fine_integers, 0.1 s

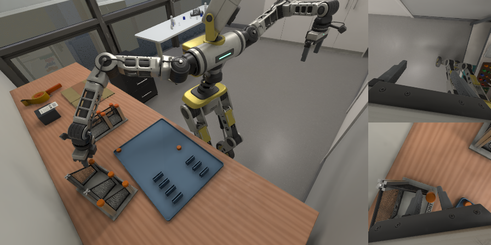R -5 -751 917, -21 -28 -94, -79 61 0, 38. L 300 431 1069, 0 0 -100, 0 -100 0, 110. Base. Camera 676 -583 1551, -63 34 -70, 58 80 -13
-461,-75141,91694,12415,-25257,2247,3781,30017,43095,106903,-31411,-37,-14,11000,0,0,0

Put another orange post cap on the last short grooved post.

-460,-75142,92294,12432,-25242,2226,3795,30019,43082,106906,-31411,-37,-15,11000,1,-4,0
